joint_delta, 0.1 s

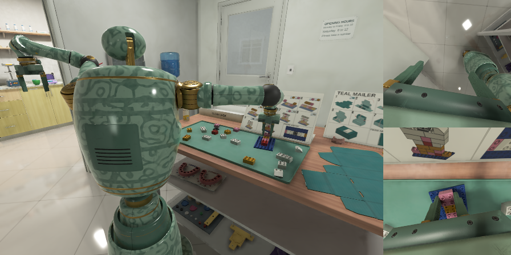R joints 111 92 -112 76 -115 92 -19, 372 -664 43, 0 -1 -100, -42 -91 1, 30. L joints 124 12 63 99 13 136 8, 252 580 335, 0 0 -100, 0 -100 0, 110. Torso joints 246. Base. Camera -642 -295 453, 94 7 -34, 7 -100 -2

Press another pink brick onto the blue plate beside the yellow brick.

R494500495501509486506490 B500500500
